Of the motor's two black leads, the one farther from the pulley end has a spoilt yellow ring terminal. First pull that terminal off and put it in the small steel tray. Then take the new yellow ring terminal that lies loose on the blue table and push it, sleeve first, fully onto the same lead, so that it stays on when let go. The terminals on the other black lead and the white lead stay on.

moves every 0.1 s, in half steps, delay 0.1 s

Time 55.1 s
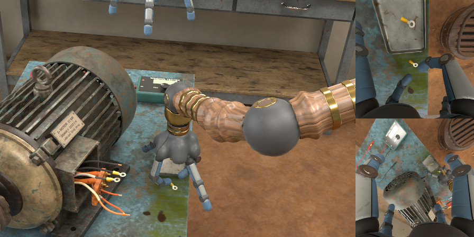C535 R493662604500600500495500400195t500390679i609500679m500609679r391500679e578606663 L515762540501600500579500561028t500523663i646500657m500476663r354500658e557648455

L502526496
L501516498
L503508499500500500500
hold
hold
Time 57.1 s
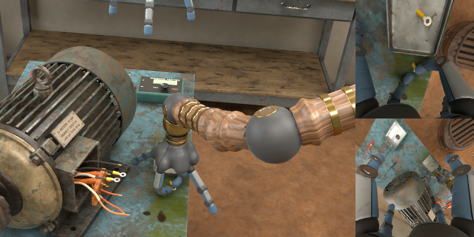C535 R493662603500600500495500400195t500390679i609500679m500609679r391500679e578606663 L514769539500600500564500577010t500514661i646500657m500484663r354500657e559653455

L504484500t500511504m500495500
L506482501t500507501m500495500
L506482501t500500498
L504486500t500497498
L503490497t500497498
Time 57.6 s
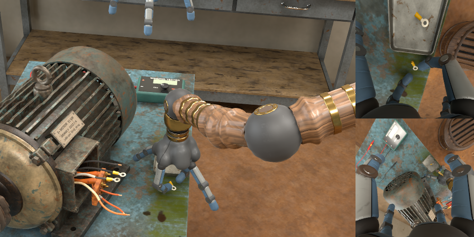C535 R493662604500600500495500400195t500390679i609500679m500609679r391500679e578606663 L515765539500600500564500576026t500525665i646500657m500479663r354500657e558651454

Lt500498499
L503498499
hold
L503500499500498500500
L503510497500496500500
L505522498500496500500
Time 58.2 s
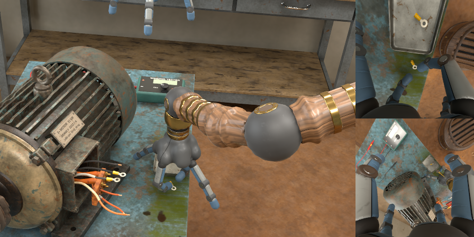C535 R493662604500600500495500400195t500390679i609500679m500609679r391500679e578606663 L515764540500600500564500577023t500521663i646500657m500479663r354500657e558650454

L505522498500496500500
L503516499
L503508499
hold
hold
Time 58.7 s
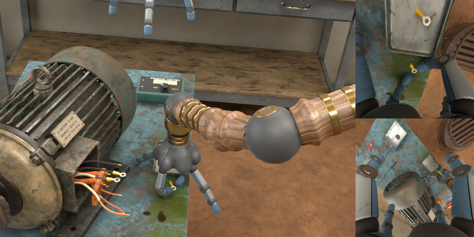C535 R493662604500600500495500400195t500390679i609500679m500609679r391500679e578606663 L515769540500600500562500579022t500521663i646500657m500479662r354500657e559653456

hold
Lt500498501m500502501
Lt500496501m500504501
Lt500495500
L501502498t500495500m500505500
Lt500495500m500505500
Lt500496501m500504501
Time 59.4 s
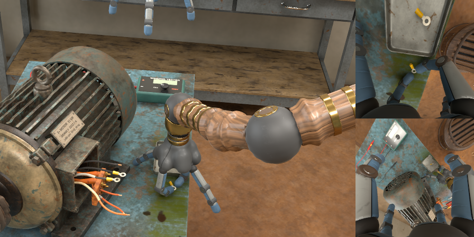C535 R493662604500600500495500400195t500390679i609500679m500609679r391500679e578606663 L515769540500600500562500579012t500515662i646500657m500484662r354500657e559653456

Lt500496501m500504501
Lt500499499i500500501m500502498r500500501
Lt500498497i497500503m500505496r504500504
L502496496i494500505r507500506
L503488497t500496498i492500506m500506497r506500505
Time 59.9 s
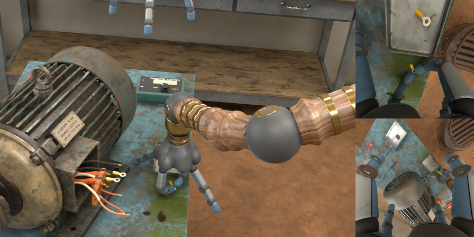C535 R493662604500600500495500400195t500390679i609500679m500609679r391500679e578606663 L515769540500600500562500579007t500512662i645500658m500486662r354500658e559653456

L503482499i492500506
L503478499
L501478498i496500503r498500498
L501482498
L503488499
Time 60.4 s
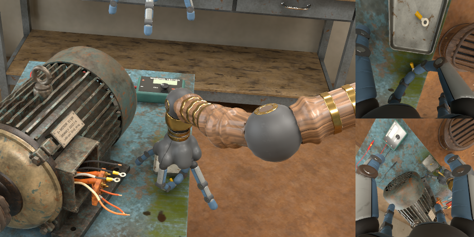C535 R493662604500600500495500400195t500390679i609500679m500609679r391500679e578606663 L515765540500600500562500579005t500512663i636500666m500487663r364500666e558650454

hold
hold
hold
L502476496497496501500
L501450494493490501500r494500495
